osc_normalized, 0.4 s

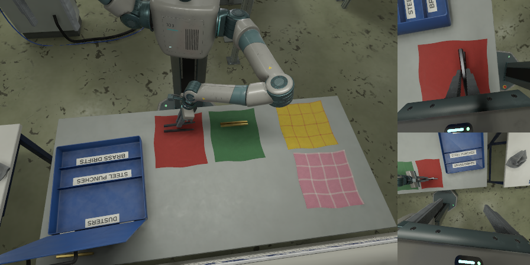R 432 -369 1490, 0 0 -100, 0 -100 0, 128. L 457 18 968, 8 -26 -96, -96 -27 -1, 15. Base. Camera 1045 143 2045, -45 -2 -89, -11 99 4

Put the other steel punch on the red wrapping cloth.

[-0.001, -0.003, 0.000, 0.000, 0.000, 0.000, -1.00, -0.025, -0.010, -0.243, 0.001, -0.001, -0.015, 0.84, 0.000, 0.000, 0.000]
